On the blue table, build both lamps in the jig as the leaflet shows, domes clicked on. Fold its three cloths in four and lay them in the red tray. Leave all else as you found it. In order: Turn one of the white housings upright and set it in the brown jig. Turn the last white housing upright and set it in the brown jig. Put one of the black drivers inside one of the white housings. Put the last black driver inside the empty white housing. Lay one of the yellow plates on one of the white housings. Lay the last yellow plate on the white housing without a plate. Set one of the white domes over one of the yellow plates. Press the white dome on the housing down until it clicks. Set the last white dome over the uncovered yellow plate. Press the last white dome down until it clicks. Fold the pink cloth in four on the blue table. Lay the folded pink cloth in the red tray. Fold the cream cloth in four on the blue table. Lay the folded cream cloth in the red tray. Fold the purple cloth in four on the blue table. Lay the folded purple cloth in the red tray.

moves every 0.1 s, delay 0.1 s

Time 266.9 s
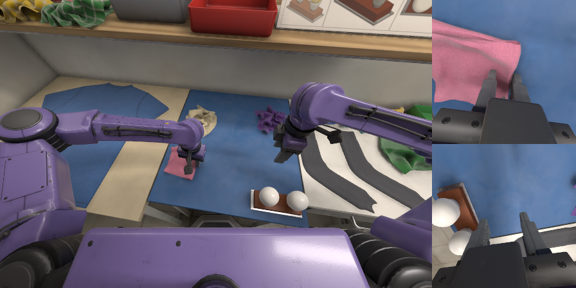C558 R553607309500600500519500598050e626557270 L477640316495600501598505481025e400564299 E500557

hold
L498501500500500500496
hold
L499501500500500500497
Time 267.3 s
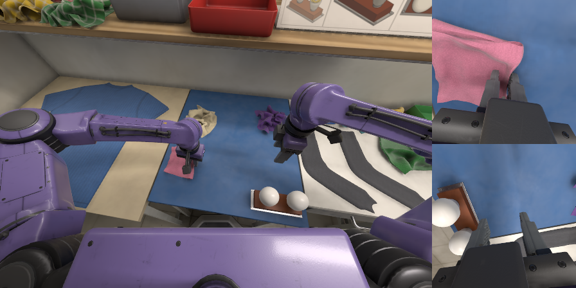C558 R553606309500600500519500598050e626557270 L476640316495600501598505481018e399564298 E500557

hold
hold
L498501500500500500496
L497501500
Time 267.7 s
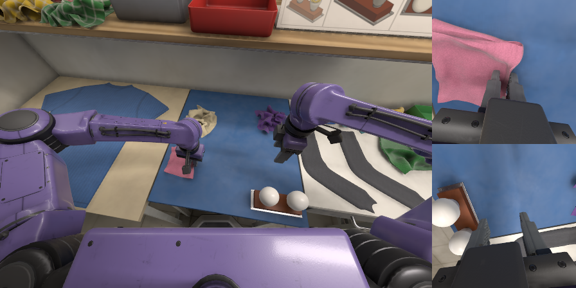C558 R553606309500600500519500598050e626557270 L476640316496600501598504481012e399564298 E500557

L495502501500500500497
L495502501
L496502501500500500497
hold
